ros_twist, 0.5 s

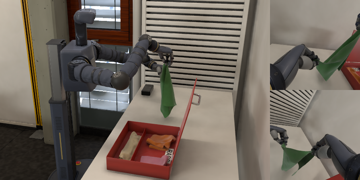R 572 -81 1192, 25 18 -95, 84 46 30, 0, tips 13 41 125, 20 51 126, 4 51 126, -13 47 122, -28 49 110. L 569 72 1034, 16 -79 -59, -98 -4 -22, 0, tips 15 -40 125, 24 -51 126, 4 -48 126, -13 -47 122, -28 -49 109. Base. Camera 482 -1881 1747, -5 92 -38, 100 6 0

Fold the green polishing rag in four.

right_twist: {linear: {x: -0.051, y: -0.004, z: -0.045}, angular: {x: 0.06, y: 0.09, z: -0.31}}
right_gripper: {position: 0.000}
right_thumb: {thumb_x: 0.000, thumb_y: 0.000, thumb_z: 0.000}
right_index: {index_x: 0.000, index_y: 0.000, index_z: 0.000}
right_middle: {middle_x: 0.000, middle_y: 0.000, middle_z: 0.000}
right_ring: {ring_x: 0.000, ring_y: 0.000, ring_z: 0.000}
right_little: {little_x: 0.000, little_y: 0.000, little_z: 0.000}
left_twist: {linear: {x: -0.018, y: 0.060, z: 0.039}, angular: {x: 0.44, y: -0.07, z: -0.17}}
left_gripper: {position: 0.000}
left_thumb: {thumb_x: 0.000, thumb_y: 0.000, thumb_z: 0.000}
left_index: {index_x: 0.000, index_y: 0.000, index_z: 0.000}
left_middle: {middle_x: 0.000, middle_y: 0.000, middle_z: 0.000}
left_ring: {ring_x: 0.000, ring_y: 0.000, ring_z: 0.000}
left_little: {little_x: 0.000, little_y: 0.000, little_z: 0.000}
cmd_vel: {linear: {x: 0.000, y: 0.000}, angular: {z: 0.000}}
